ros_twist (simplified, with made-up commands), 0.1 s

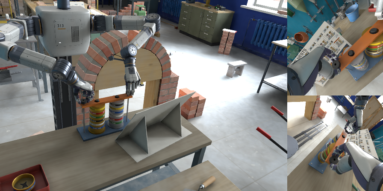R 540 -60 218, 0 -1 -100, -10 99 -1, 26, tips 14 26 124, 24 67 125, 7 67 125, -10 41 57, -22 41 52. L 540 200 217, -1 1 -100, -98 22 1, 26, tips 16 -26 124, 24 -66 125, 6 -67 125, -10 -41 57, -21 -40 52. Base. Camera 1554 -395 856, -72 50 -49, 52 85 10

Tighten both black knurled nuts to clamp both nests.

right_twist: {linear: {x: 0.002, y: -0.003, z: -0.002}, angular: {x: 0.00, y: -0.03, z: -1.04}}
right_gripper: {position: 0.011}
right_thumb: {thumb_x: 0.000, thumb_y: 0.000, thumb_z: 0.000}
right_index: {index_x: 0.000, index_y: 0.000, index_z: 0.000}
right_middle: {middle_x: 0.000, middle_y: 0.000, middle_z: 0.000}
right_ring: {ring_x: 0.000, ring_y: 0.000, ring_z: 0.000}
right_little: {little_x: 0.000, little_y: 0.000, little_z: 0.000}
left_twist: {linear: {x: -0.003, y: 0.001, z: 0.000}, angular: {x: 0.00, y: 0.02, z: -1.08}}
left_gripper: {position: 0.011}
left_thumb: {thumb_x: 0.000, thumb_y: 0.000, thumb_z: 0.000}
left_index: {index_x: 0.000, index_y: 0.000, index_z: 0.000}
left_middle: {middle_x: 0.000, middle_y: 0.000, middle_z: 0.000}
left_ring: {ring_x: 0.000, ring_y: 0.000, ring_z: 0.000}
left_little: {little_x: 0.000, little_y: 0.000, little_z: 0.000}
cmd_vel: {linear: {x: 0.000, y: 0.000}, angular: {z: 0.00}}
